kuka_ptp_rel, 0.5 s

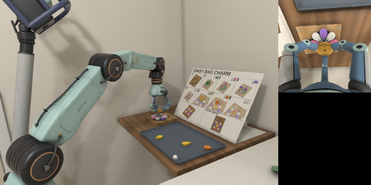R joints -25 33 55 -6 79 -118, 571 243 61, 1 0 -100, -81 59 -1, 39, tips 0 -27 133, 24 14 133, -24 14 133. Torso joints 63. Base. Camera 27 -596 390, 45 87 -22, 88 -47 -7

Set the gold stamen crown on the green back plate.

PTP_REL {A1 0.15, A2 0.86, A3 0.29, A4 0.01, A5 -1.16, A6 -0.03}
GRIP(24.4)
